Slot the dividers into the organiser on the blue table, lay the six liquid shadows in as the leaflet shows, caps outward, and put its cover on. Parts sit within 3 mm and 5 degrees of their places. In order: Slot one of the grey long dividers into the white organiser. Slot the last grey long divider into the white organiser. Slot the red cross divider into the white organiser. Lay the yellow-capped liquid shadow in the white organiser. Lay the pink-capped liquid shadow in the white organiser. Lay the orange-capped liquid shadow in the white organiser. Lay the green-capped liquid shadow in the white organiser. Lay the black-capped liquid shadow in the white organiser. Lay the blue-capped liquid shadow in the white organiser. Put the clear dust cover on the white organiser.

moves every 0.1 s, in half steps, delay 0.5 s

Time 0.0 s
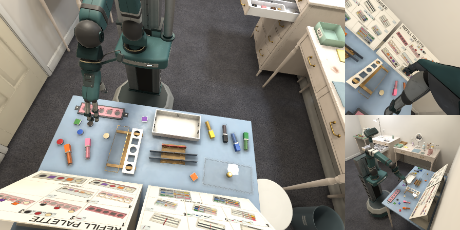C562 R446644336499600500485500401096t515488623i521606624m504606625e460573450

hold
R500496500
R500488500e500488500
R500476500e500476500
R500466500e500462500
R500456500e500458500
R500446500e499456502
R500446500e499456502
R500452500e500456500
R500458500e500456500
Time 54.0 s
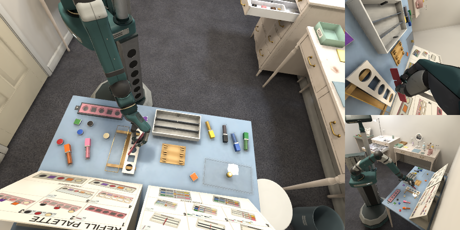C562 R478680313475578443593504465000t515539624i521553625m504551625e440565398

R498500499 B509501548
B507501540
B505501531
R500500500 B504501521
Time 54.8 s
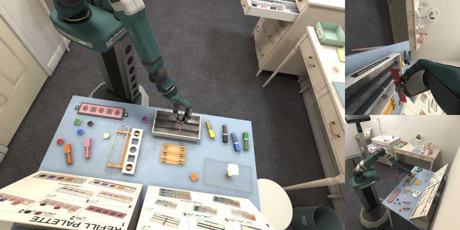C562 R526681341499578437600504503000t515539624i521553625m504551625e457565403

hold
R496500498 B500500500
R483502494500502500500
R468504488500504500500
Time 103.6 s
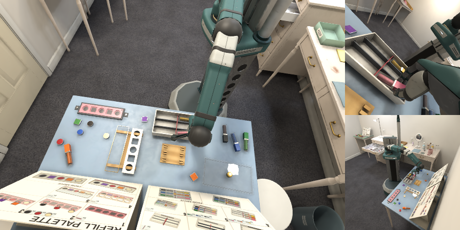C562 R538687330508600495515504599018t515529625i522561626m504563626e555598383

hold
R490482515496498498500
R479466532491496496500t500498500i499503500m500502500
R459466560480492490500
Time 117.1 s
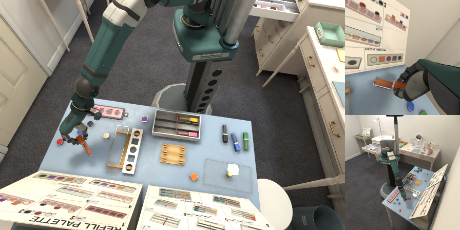C562 R423677314512597479414499449017t515530624i522560625m504564625e487575397

R545492505520468505500
R542494505520468505500
R542494505518468505500
R542494505518468505500
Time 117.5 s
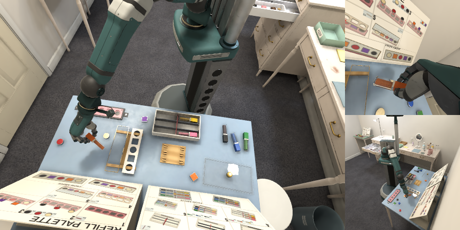C562 R432675316510599494426503433017t515530624i522560625m504564625e491570396

R541496507518466505500
R539496506518466505500
R539496506519466503500
R538496505519468503500
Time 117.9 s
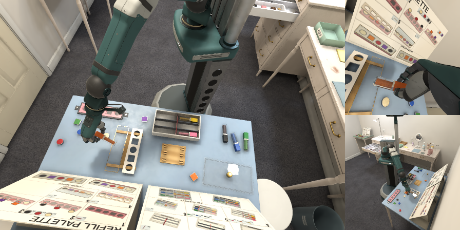C562 R442674318504599511445512417017t515530624i522560625m504564625e495567396

R538498505517466502500
R537500507517466502500
R536500509517466502500
R536500509517466502500
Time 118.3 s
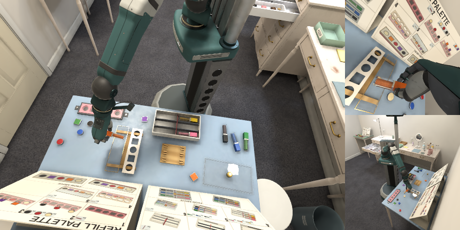C562 R450673320496597524465521409017t515530624i522560625m504564625e498565395

R534500508515466501500
R535500506515466501500
R535498506516466499500
R534500508516466499500
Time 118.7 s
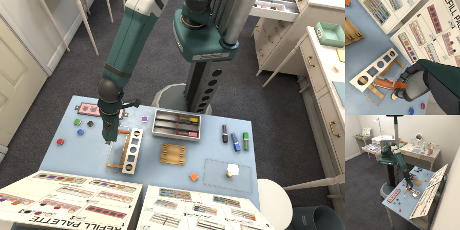C562 R457672321488593534487532406017t515530624i522560625m504564625e501564394

R532500507516466499500
R532500507514464498500
R531500509514464498500
R531502509514466498500
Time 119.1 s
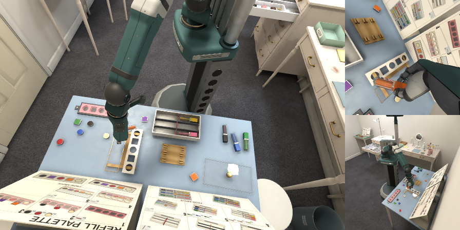C562 R464672323478589540510542410017t515530624i522560625m504564625e504563392

R531502509514466498500
R530502508513464496500
R530500508513464496500
R530500508513466496500
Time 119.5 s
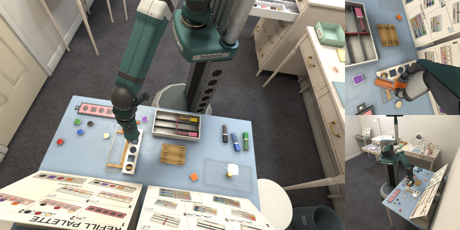C562 R469672324469585542529551419017t515530624i522560625m504564625e507564391

R529502510513466496500
R529502510513464496500
R529502510514464494500
R530502508513466493500
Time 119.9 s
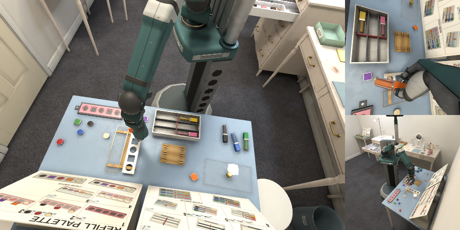C562 R475672326460582541548557434017t515530624i522560625m504564625e509564389

R528502507513466493500
R527502509513466493500
R527502509513464491500
R529502510512464490500
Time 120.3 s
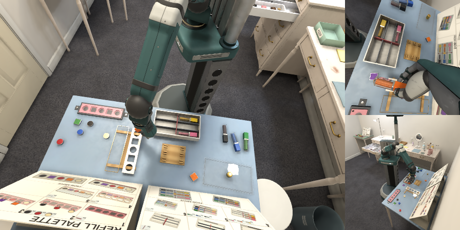C562 R481673328452579537565561454017t515530624i522560625m504564625e512565387

R529500510512466490500t500508498
R529500510512466490500
R528502507512466490500
R530502508512466490500
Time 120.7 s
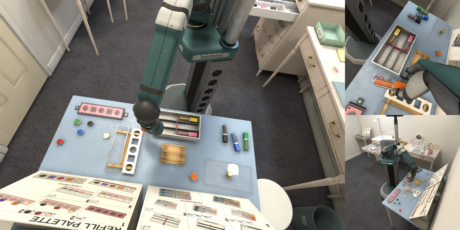C562 R487673329447579531578560480017t515530624i522560625m504564625e515566386

R530500508510466489500
R530500511511466487500
R529500510513466488500
R530502508511466487500
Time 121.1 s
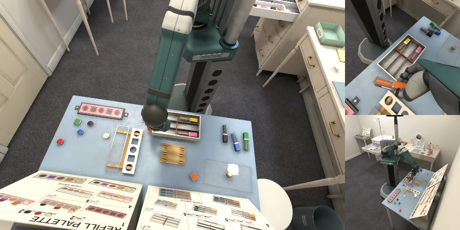C562 R492673330445580525583556502017t515530624i522560625m504564625e518567384

R532502507511466487500
R531502509512466486500
R531500509512466486500
R532500507512468486500
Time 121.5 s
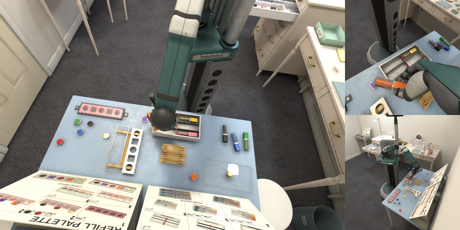C562 R499674332447583516583547530017t515530624i522560625m504564625e521568383

R534500508512468486500
R534500508510468485500
R532500507511468483500
R532500507511468483500
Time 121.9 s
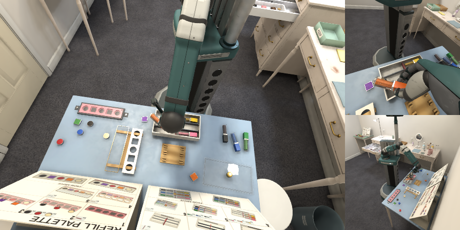C562 R506674333452587510577536553017t515530624i522560625m504564625e524569381

R533502505511468483500
R535502506511468483500
R534502508512468481500
R532500507512470481500
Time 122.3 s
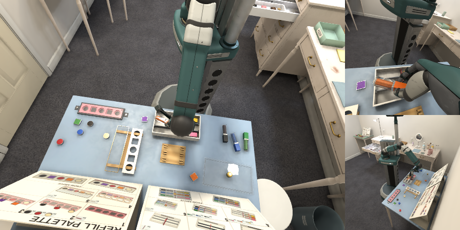C562 R513675334459591507565524572017t515530624i522560625m504564625e528570380

R529500505511474483500
R525502504510478485500
R521502504508482488500
R516500504506486492500
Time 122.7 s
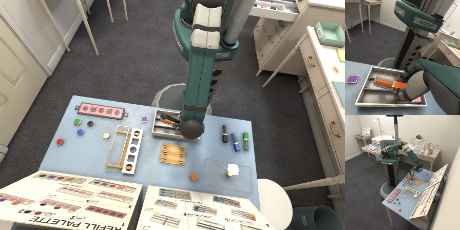C562 R520675335468595505551513585017t515530624i522560625m504564625e532572379

R508498502503492495500
hold
hold
hold
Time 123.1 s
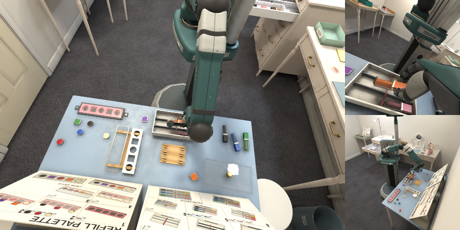C562 R527675337479598507531500595017t515530624i521560625m504564625e535575378

B496500501
B485500505
R502500501 B475500509
B473500511
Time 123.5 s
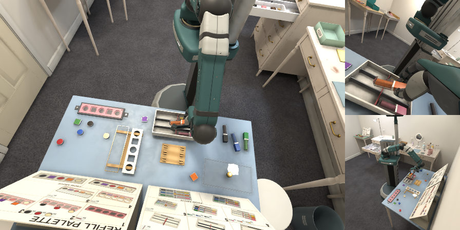C562 R529675337483598509525496597017t515530624i522560625m504564625e536575377

B483500509
hold
hold
hold
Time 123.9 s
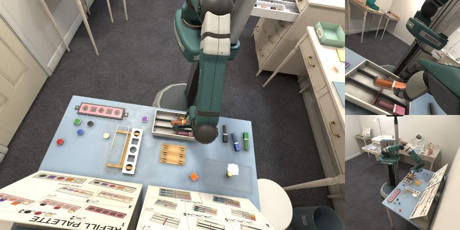C562 R533676338483598509525496597017t515530624i522560625m504564625e538575378

hold
hold
hold
R499502502503504504500 B500500500
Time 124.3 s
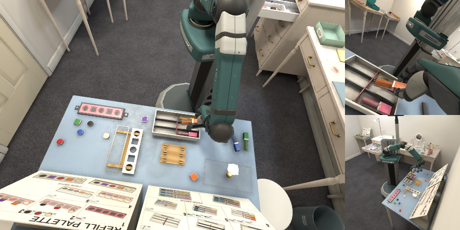C562 R542676338483598508522496597017t515530624i522560625m504564625e548575379

R499506502506506505500
R497506501506506505500
R497504501504504504500
hold
